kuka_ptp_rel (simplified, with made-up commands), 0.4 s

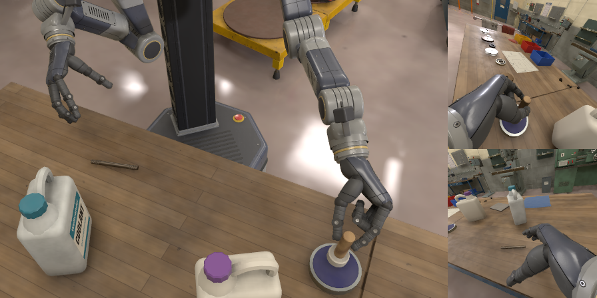R joints 37 -9 30 137 55 -92 14, 333 -325 118, 51 51 -70, 73 -68 3, 96, tips 15 -12 123, 21 106 124, 4 106 125, -13 107 122, -28 104 102. L joints -6 60 -13 36 5 -32 75, 818 44 112, 51 -66 -56, -79 -62 1, 7, tips 15 -31 124, 15 -62 125, 7 -44 68, -10 -41 61, -21 -40 55. Torso joints 440. Camera 1066 -250 705, -63 20 -75, 31 95 -1

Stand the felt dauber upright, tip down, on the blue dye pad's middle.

L: PTP_REL {A1 -0.16, A2 -1.48, A3 0.07, A4 -1.79, A5 -1.61, A6 5.75, A7 0.83}
L: GRIP(0.0)
